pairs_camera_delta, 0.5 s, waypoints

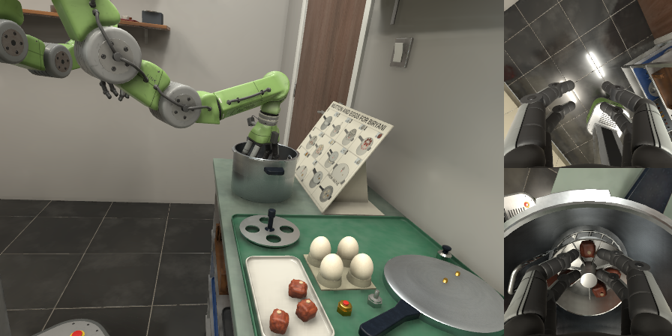R 19 -3 1037, -18 88 44, 79 -13 59, 26, tips 18 -20 147, 18 22 147, -18 21 147, -18 -20 146. L -537 -292 1323, -2 86 50, 91 23 -36, 40, tips 18 28 147, 18 -28 146, -18 -28 146, -18 28 146. Base. Camera 409, 10 -94 -33

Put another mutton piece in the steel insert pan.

R: position x=+11 y=-72 z=-59 rotation rx=-0.2 ry=-0.2 rz=+0.6 grip=+3 thumb thumb_x=+0 thumb_y=-2 thumb_z=+0 index index_x=+0 index_y=+1 index_z=+0 middle middle_x=+0 middle_y=+1 middle_z=+0 ring ring_x=+0 ring_y=-2 ring_z=+0 | L: position x=+0 y=+0 z=+0 grip=+1 thumb thumb_x=+0 thumb_y=+0 thumb_z=+0 index index_x=+0 index_y=+0 index_z=+0 middle middle_x=+0 middle_y=+0 middle_z=+0 ring ring_x=+0 ring_y=+0 ring_z=+0 | base forward=+1 left=+0 turn_left=+0.1
